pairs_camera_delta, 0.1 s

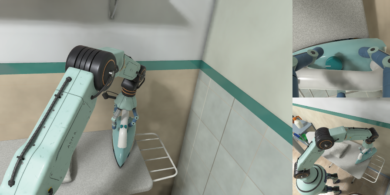R -115 109 1057, -27 84 47, 46 -31 83, 73, tips 0 -45 146, 38 22 146, -38 22 146. Camera 1614, 10 -87 -49

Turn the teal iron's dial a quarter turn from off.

position x=-4 y=+6 z=+1 rotation rx=+0.1 ry=+0.0 rz=+0.3 grip=+1 thumb thumb_x=+0 thumb_y=+0 thumb_z=+0 index index_x=+0 index_y=+0 index_z=+0 middle middle_x=+0 middle_y=+0 middle_z=+0
